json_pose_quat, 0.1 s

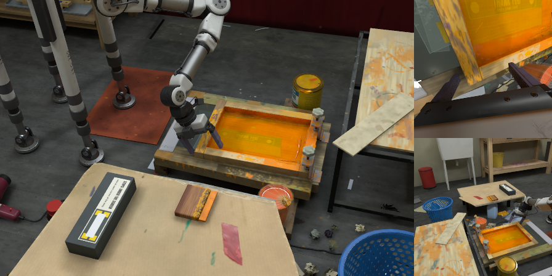R 573 -159 143, 43 -3 -90, 90 -5 43, 110. Base. Camera 958 -1358 1359, -22 70 -68, 97 25 -5
{"arm": {"position": [0.573, -0.159, 0.143], "rotation": [0.162, 0.708, 0.670, 0.152], "gripper": 0.110}, "base": [0.000, 0.000, 0.000]}

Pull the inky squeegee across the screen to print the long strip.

{"arm": {"position": [0.572, -0.159, 0.156], "rotation": [0.158, 0.709, 0.670, 0.153]}}
